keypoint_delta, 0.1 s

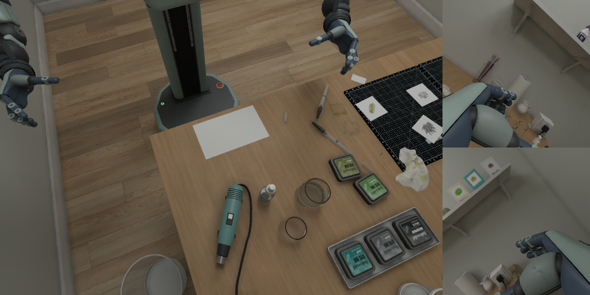R -377 395 289, 95 -7 -29, -30 -3 -95, 81, tips 13 -10 103, 18 89 104, 3 90 105, -11 90 102. L 262 414 433, -71 1 -70, -70 1 71, 81, tips 13 10 103, 18 -89 104, 3 -89 105, -11 -90 102. Camera 668, 0 91 41, 100 0 0

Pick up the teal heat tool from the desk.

R500527500500499500500499500 L500527500500499500500499500
